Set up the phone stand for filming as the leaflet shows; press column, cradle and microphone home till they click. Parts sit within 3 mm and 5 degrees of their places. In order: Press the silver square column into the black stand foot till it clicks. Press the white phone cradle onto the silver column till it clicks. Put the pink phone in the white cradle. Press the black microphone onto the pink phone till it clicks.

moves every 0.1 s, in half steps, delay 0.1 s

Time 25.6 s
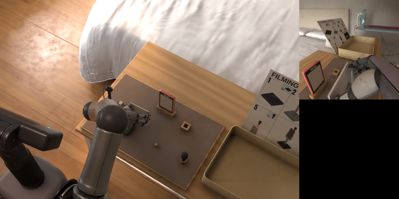C558 R491825442541567561583500444076t512494604i517582605m503583605r490576602e475744383

R420450571
R428464563e470524527
R445482547e487532525
R465504528e500534523
R484514514e506528516
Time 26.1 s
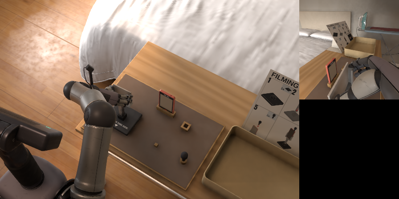C558 R476817455541567561583500444076t512494604i517582605m503583605r490576602e469749389

hold
hold
R498502499
hold
hold
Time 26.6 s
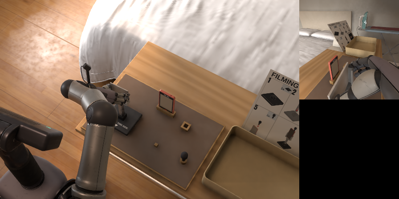C558 R475819456541567562583500444076t512494604i517582605m503583605r490576602e469751390

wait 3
R501500498
hold
hold
R501498496501502502500
R504498495505504505500
R504500495507504506500t503546498
